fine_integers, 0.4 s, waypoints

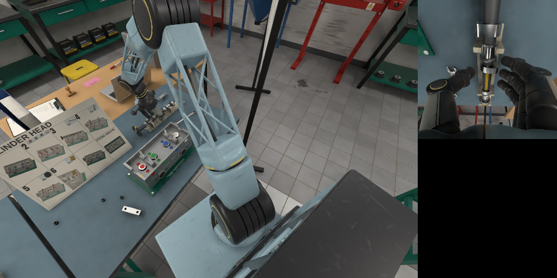R 763 -47 53, 7 -22 -97, 95 30 0, 51, tips 0 -38 176, 30 36 178, 0 36 178, -30 36 178. Base. Camera -1 158 779, 48 -37 -79, -61 -79 0
76329,-4741,5290,17459,23729,-2007,5137,0,-3847,17563,3034,3607,17793,0,3620,17787,-3034,3603,17770,0,0,0

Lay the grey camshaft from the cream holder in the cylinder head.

76319,-4594,5300,17601,23713,-1983,4146,0,-3343,17563,3034,3111,17793,0,3125,17787,-3034,3207,17770,1,0,0
